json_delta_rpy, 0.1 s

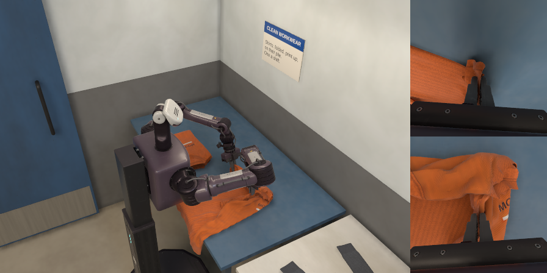R 488 -100 877, 9 3 -100, 27 -96 0, 3. L 522 127 850, 6 -34 -94, 99 17 0, 4. Base. Camera -372 -1196 2237, 38 72 -58, 88 -48 -1

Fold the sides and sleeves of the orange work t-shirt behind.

{"right": {"position": {"x": 2.8, "y": -4.4, "z": 11.8}, "rotation": {"roll": 0.1, "pitch": 0.0, "yaw": 3.3}, "grip": 0.01}, "left": {"grip": 0.00}}
